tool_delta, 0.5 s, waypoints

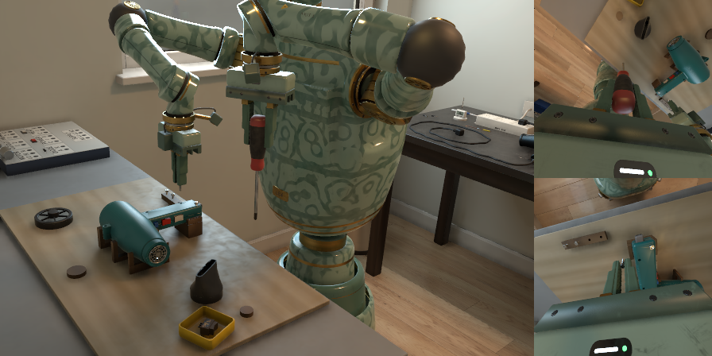R -179 461 1124, -1 100 1, 62 1 -79, 8. L -3 295 921, 0 100 0, -92 0 38, 29. Base. Camera 586, 1 37 93, 100 -4 0

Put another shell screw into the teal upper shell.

R485532503499500500497 L500500500500500500472 B500500500
